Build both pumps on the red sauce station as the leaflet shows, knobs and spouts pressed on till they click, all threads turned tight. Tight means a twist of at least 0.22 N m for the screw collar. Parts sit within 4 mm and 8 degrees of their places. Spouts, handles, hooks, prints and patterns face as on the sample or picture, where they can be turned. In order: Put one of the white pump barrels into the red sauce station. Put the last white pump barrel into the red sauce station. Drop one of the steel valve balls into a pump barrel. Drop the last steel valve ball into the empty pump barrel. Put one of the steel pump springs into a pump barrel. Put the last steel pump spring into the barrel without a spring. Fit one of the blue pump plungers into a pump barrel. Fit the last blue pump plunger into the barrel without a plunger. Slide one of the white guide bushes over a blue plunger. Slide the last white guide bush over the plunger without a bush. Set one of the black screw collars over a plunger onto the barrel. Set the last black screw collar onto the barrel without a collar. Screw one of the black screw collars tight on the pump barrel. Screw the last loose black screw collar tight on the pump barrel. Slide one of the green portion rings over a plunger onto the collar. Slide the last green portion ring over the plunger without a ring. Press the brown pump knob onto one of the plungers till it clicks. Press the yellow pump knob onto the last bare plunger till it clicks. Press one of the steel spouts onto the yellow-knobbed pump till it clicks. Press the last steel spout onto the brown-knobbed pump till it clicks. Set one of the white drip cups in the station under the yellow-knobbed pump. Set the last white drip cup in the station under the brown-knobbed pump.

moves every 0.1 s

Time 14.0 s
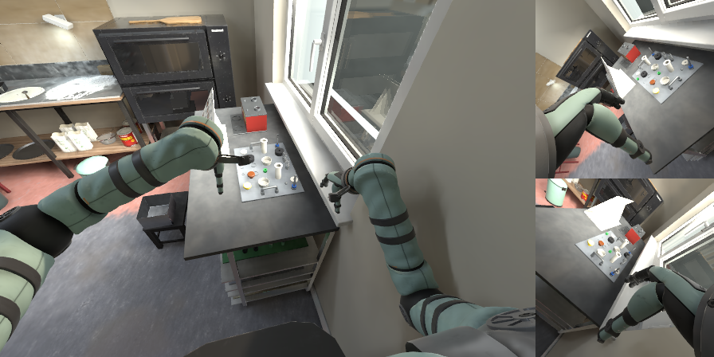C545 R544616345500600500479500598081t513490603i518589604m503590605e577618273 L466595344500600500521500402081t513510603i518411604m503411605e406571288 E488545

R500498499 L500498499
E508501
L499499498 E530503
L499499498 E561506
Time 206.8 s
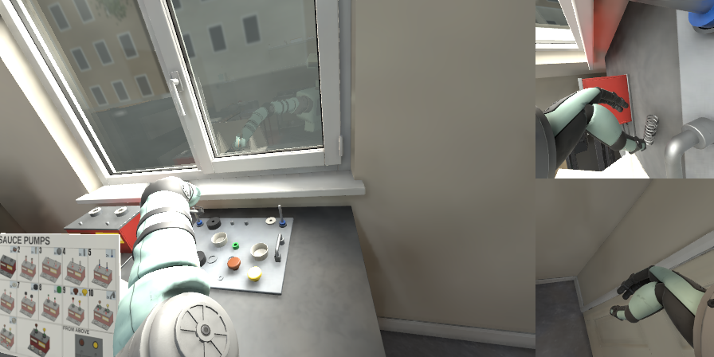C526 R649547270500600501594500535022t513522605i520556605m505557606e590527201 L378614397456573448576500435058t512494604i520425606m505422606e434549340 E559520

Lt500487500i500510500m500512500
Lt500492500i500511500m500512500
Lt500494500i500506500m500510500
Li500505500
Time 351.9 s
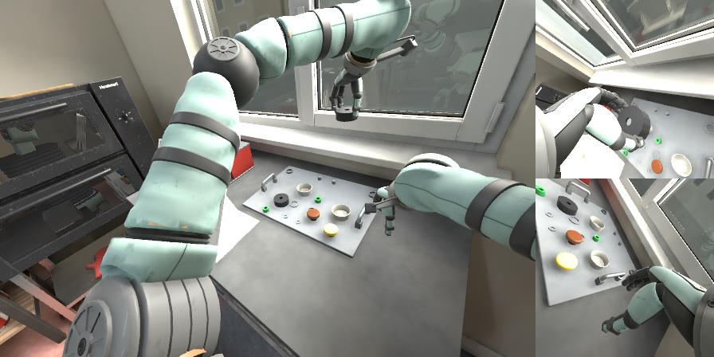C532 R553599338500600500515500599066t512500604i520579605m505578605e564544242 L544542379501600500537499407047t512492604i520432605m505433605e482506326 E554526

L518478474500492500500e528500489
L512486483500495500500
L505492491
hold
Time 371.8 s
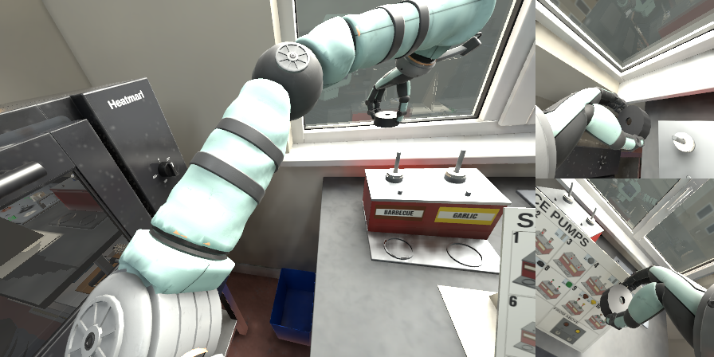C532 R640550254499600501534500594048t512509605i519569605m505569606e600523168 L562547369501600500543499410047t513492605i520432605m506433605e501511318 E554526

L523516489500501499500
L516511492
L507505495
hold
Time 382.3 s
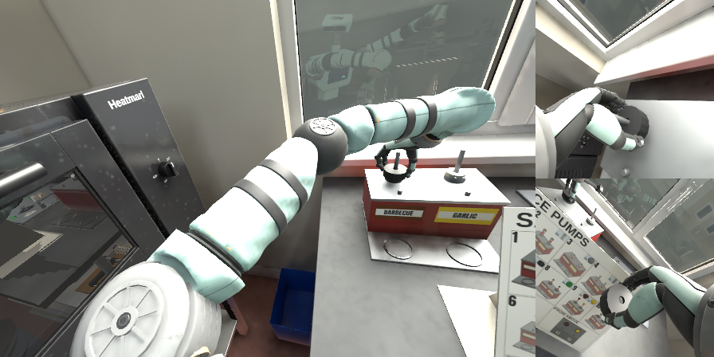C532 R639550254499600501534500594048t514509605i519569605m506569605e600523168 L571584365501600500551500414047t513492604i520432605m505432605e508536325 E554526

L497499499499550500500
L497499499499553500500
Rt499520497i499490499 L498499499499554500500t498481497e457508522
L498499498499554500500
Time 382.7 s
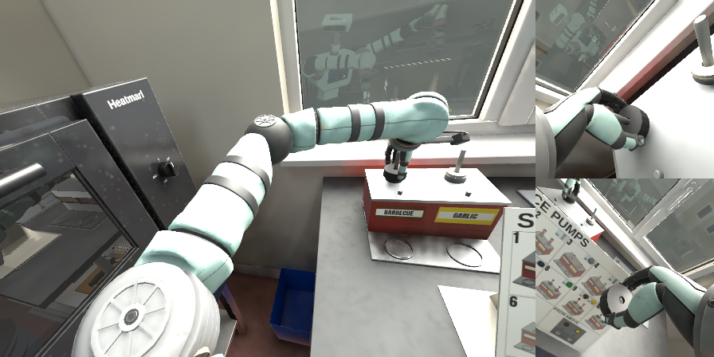C532 R640550254499600501534500594048t513509605i519569605m506569605e600523167 L571584365500600499475499403047t514492605i520432606m505432605e489537337 E554526

L498499498499554499500
L497499499499554499500
L497499499500554500500
L497499499500553500500
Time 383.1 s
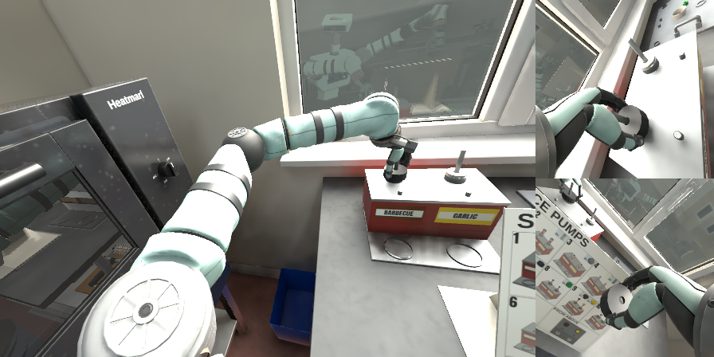C532 R640550253499600501534500594048t512509605i519569605m506569605e600523167 L571584364499600499412499453047t512491604i520431606m505431605e477543342 E554526

L497499500499553500500
L498499500499553500500
L498499500499549499500
L498499501499545500500t499483498i499513498
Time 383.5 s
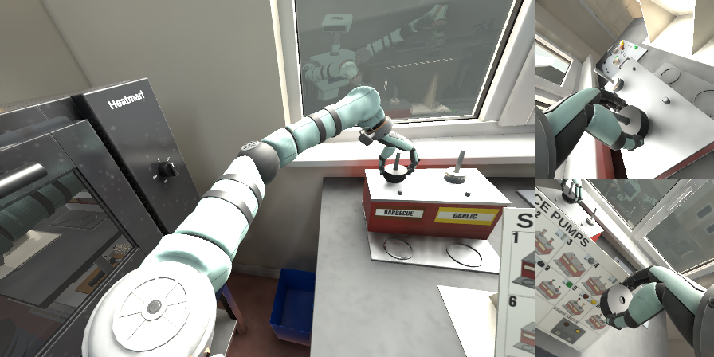C532 R640550253499600501534500594048t512509605i519569605m506569605e600523168 L571584365499600500404499528047t512491604i520431606m505431606e485551340 E554526

L498499500500533500500t499492499i500506499m500506499
L497499498500515500500t499500500i499500500m500499500
Lt499501500i500499500
Lt499501500i500498500m500498500
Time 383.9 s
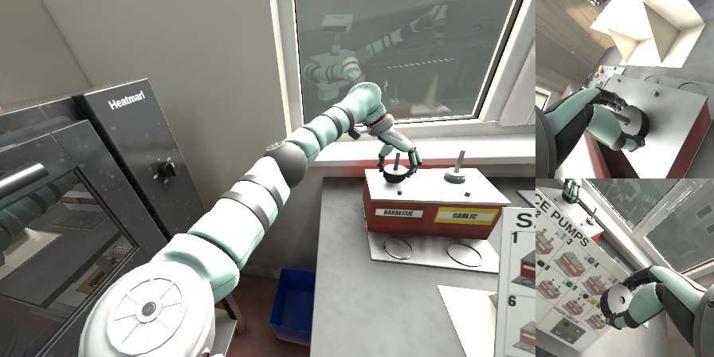C532 R640550254499600501534500594048t512509605i519569605m506569605e600523168 L571584365499600500417499555050t513492604i520430606m505430606e497550335 E554526

L497499500500488500500t499502500i500498500m500498500
L498499499500470500500t499503500i500497500m500497500
L497499499500459500500t500505500i499495500m500495500e458496517
L497499499499452500500t500503500
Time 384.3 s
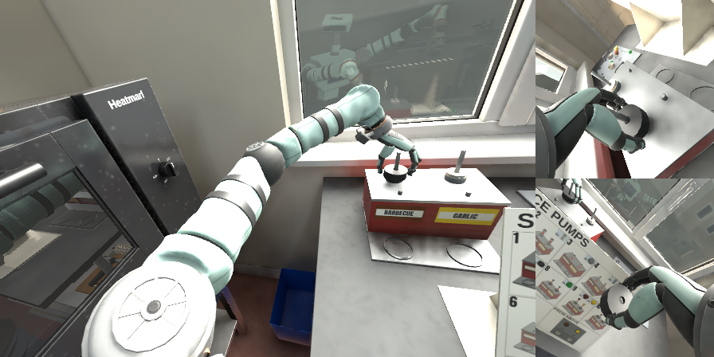C532 R640550253499600501534500594048t512509605i519569605m506569605e600523167 L571584365498600500402498520056t512495605i520426606m506426606e484550340 E554526

L498499498499448499500i500498500m500498500
L500498497500447499500
L500498498500447499500
L500498499500446500500
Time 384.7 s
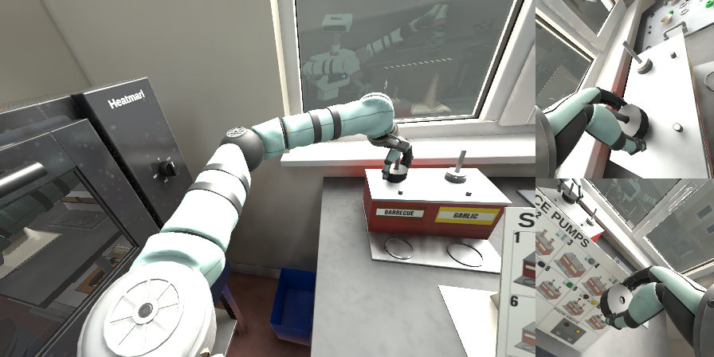C532 R640550254499600501534500594048t512509605i519569605m506569605e600523168 L571584365500600499417499444060t512497604i520424606m506424606e477541342 E554526

L499498499500446500500
L499498499501446500500
L499498499501446500500t500497500i500502500m500503500
L499498499500446500500t500495500i500504500m500505500
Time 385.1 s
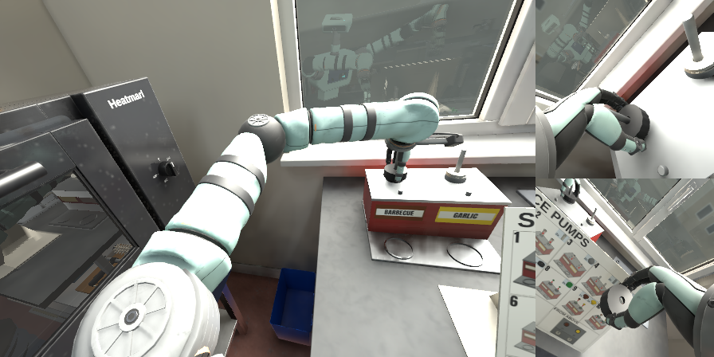C532 R640550254499600501534500594048t512509605i519569605m506569605e600523168 L571584365501600499484499401060t512497604i520424606m506425606e490536336 E554526

Rt502520497 L499498499500447501500i500504500
L499498498500448501500t500495500i500504500m500505500
L500498498500452501500t501500500i500504500m500505500
L499498498500469501500i500504500m500505500
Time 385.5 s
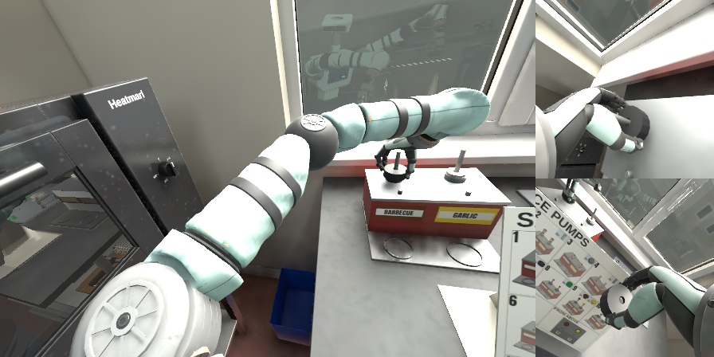C532 R640550254499600501534500594048t513509605i519569605m506569605e600523168 L571584365502600500558499418052t511494604i520429606m505431606e512537323 E554526

Li500505500m500503500
Li500505500m500501499
Lt500496500i500501500m500503499
L497499498500502500500t501488500i499504500m500506499
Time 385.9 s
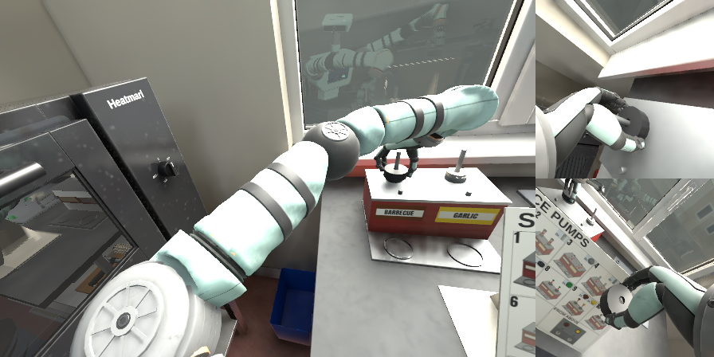C532 R639549253499600501534500594048t513509605i519569605m506569605e600523167 L571584365501600500565499424050t513495604i520432606m506431605e515538320 E554526

L498499498500518500500t501481498i499507499m499509498
L498499498500538500500t501480498i499509499m499510498e463487529
L497499499500548500500t500480497i499511498m500512497
L497499499499552499500
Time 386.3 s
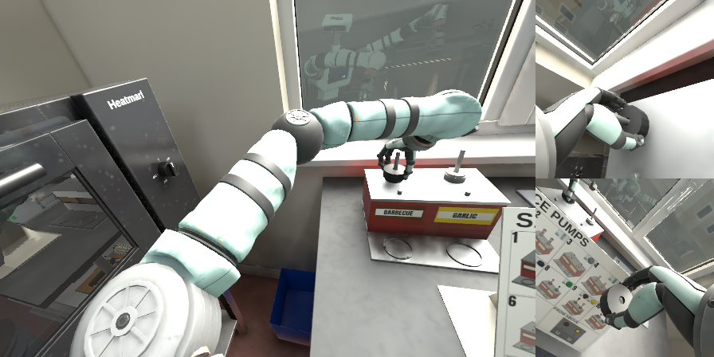C532 R639550253499600501534500594048t513509605i519569605m506569605e600523168 L571584365500600500523500403047t515491605i520432605m505432605e501534330 E554526

L498499499499554499500t498481497
L498499499500554500500
L498499499500554500500
L498499499499553500500
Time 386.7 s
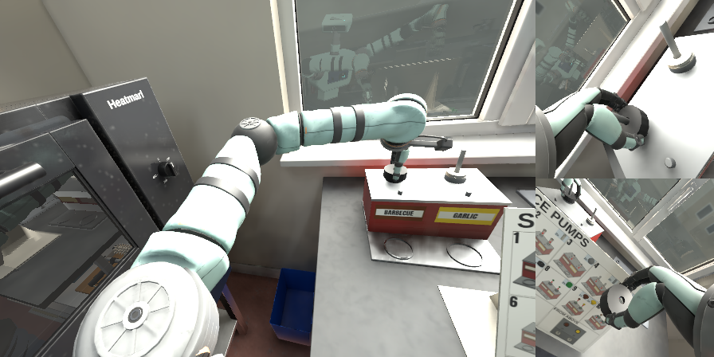C532 R640550253499600501534500594048t513509605i519569605m506569605e600523167 L571584365500600499454499411047t514491604i520432605m506431605e482538340 E554526

L497499499499554500500
L497499500499554499500
L497499500499553499500t498483498i499512499
L498499500500553500500
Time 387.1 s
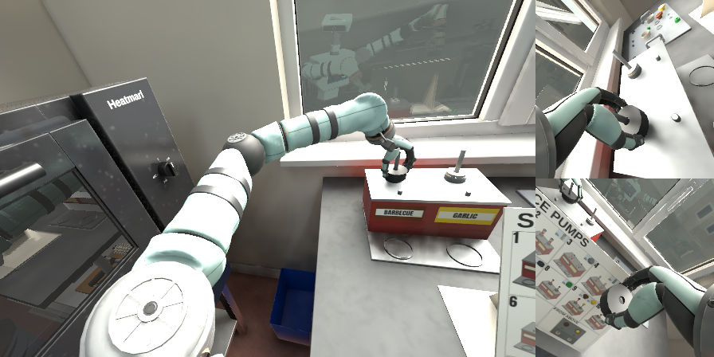C532 R639550253499600501534500594048t513509605i519569605m506569605e600523167 L571584365499600499401499483047t513490604i520431605m506431605e477546342 E554526

L498499500500551500500
L498498500499546500500
L498499500499538500500t499488499i499508499m500508499
L497499499499522500500t500497500i500502500m500502500
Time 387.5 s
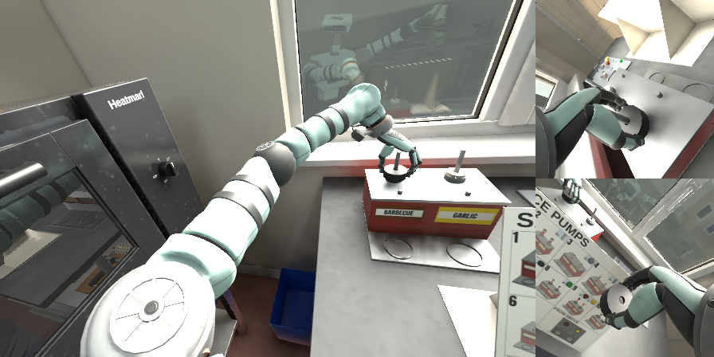C532 R640550254499600501534500594048t513509605i519569605m506569605e600523168 L571584365499600500413499549047t514491605i521432605m506431605e494550337 E554526

L497499499499508500500t499500500i500499500m500499500
L497499500500501500500t499501500i500498500m500498500
L497499499500493500500t499502500i500498500m500498500
L497499499500477500500t499503500i499498500m500498500e469501515
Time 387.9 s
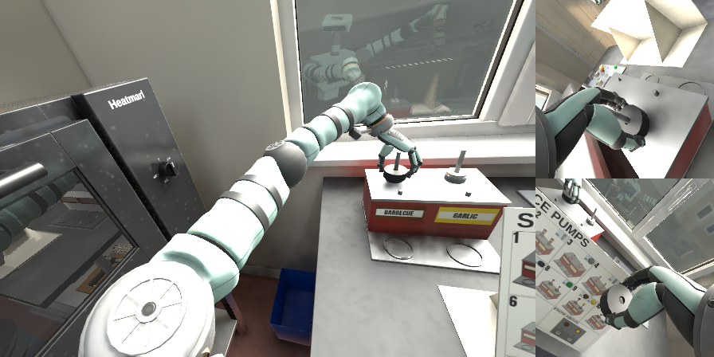C532 R640550254499600501534500594048t513509605i519569605m506569605e600523168 L571584365499600500416499554051t514492605i521429605m506429606e495550336 E554526

L497499499500463500500t500505500i499495500m500495500
L497499498500454500500t500504500i499495500m499496500
L498498498500448499500
Rt500520497i500490499 L499499498499446499500i500499500
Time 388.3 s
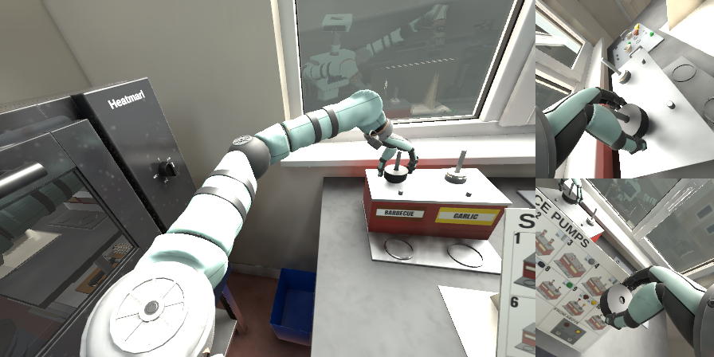C532 R640550254499600501534500594048t513509605i519569605m506569605e600523167 L571585365499600500401499488060t513497605i520424605m505424606e478546342 E554526

L500499498499446499500
L500498499500446499500i500501500
L500498499500445500500m500501500
L499498499500445500500t500496500i500504500m500505500
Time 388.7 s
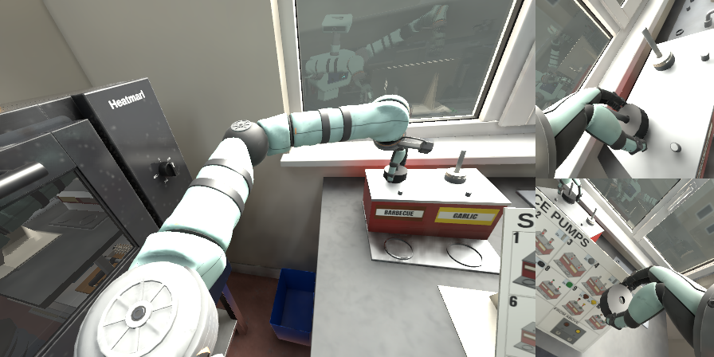C532 R640550254499600501534500594048t512509605i520569605m506569605e600523168 L571585365500600498442499419061t513497605i520424605m505424606e481538340 E554526

L499498500501445500500i500504500e543488482
L499498499501445501500i500504500m500505500
L499497499500445501500t499496500i500504500m500505500
L499497498500461501500i500505500m500505500
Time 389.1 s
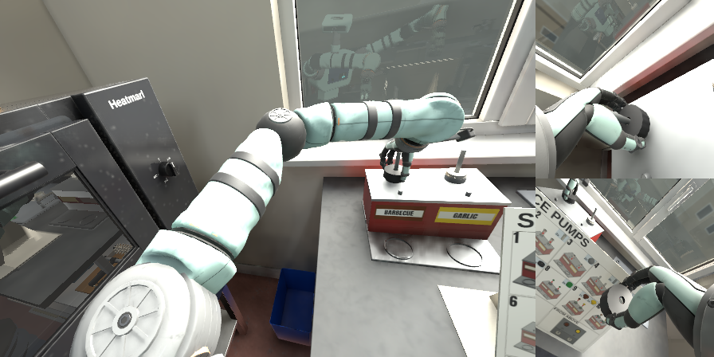C532 R640550254499600501534500594048t512509605i520569605m506569605e600523168 L571585365502600499520499402052t513494605i520429605m505430606e500534331 E554526

L499497498501484501500t500501500i500505500m500505500
Lt501500500i499500500m500501500
Lt501492500i499503500m500504499
Lt502483499i499506500m500507498
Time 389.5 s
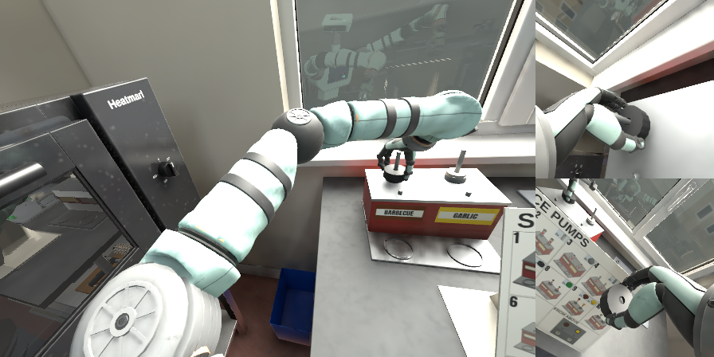C532 R640550253499600501534500594048t512509605i520569605m506569605e600523167 L571584365501600500534500406050t512494605i520431606m505432606e504534328 E554526

L499499499500516500500t501479497i499509499m500509497
L499500499499539500500
Rt502520497 L498499500499551500500t501481497i499511498m500511497
L498499500500554499500e459510521
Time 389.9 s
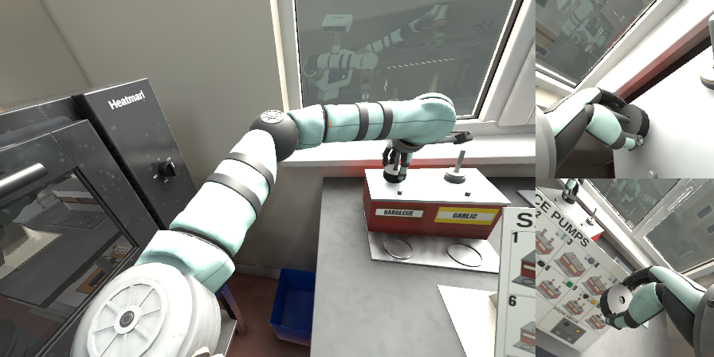C532 R640550254499600501534500594048t512509605i520569605m506569605e600523168 L571585365500600499496499400047t513490605i520430605m505431605e491535336 E554526

L499499499500555499500
L499499498499555500500m500511498
L499499498499554500500
L498499498499554499500
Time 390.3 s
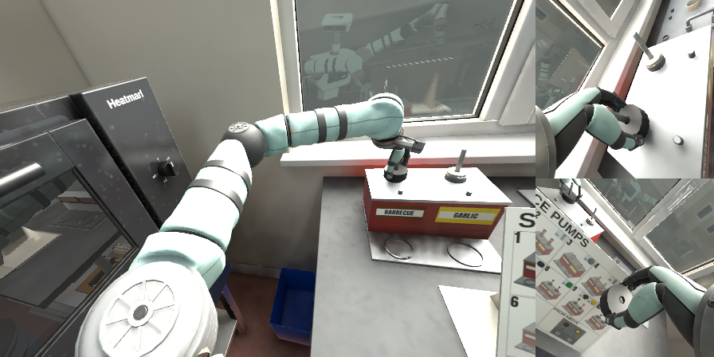C533 R640550253499600501534500594048t513509605i520569605m506569605e600523167 L571585365499600499417499444047t513490604i520430605m505431605e477541341 E554526

L498498499499554499500
L498498499500554500500
L498498498500552500500
L499498499499547500500
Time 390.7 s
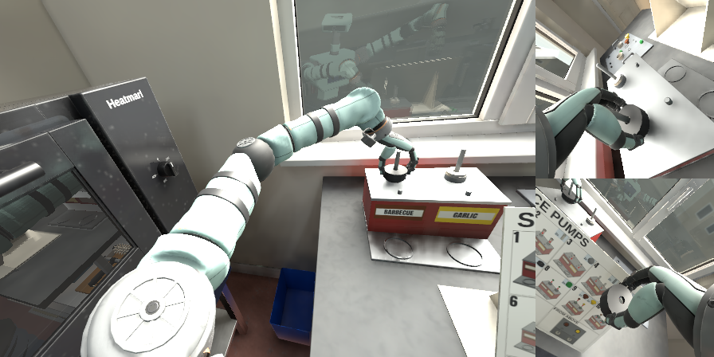C533 R639550253499600501534500594048t513509605i520569605m506569605e600522167 L570584365499600500402499521047t513490604i520430605m505431605e483549341 E554526

L498498498499539500500t500489499i500508500m500508499
L497498497499523499500t499497500i500502500m500502500
L497499497500508500500t499501500i500499500m500499500
L497499498t500501500i500498500m500498500
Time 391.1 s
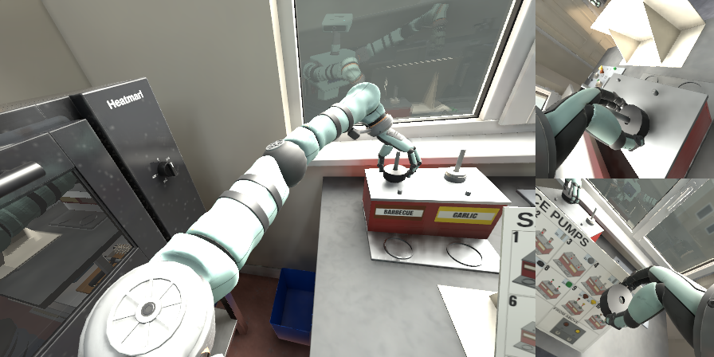C532 R639550253499600501534500594048t513509605i520569605m506569605e599522167 L571585365499600499417500556049t513492605i520429605m504430606e496550335 E554526

L497498499500493500500t500501500i500498500m500498500
L498498499500476500500t500502500i500498500m500498500
L498499498500462500500t500506500i500495500m500495500
L497499498500454500500t500505500i500496500m501496500
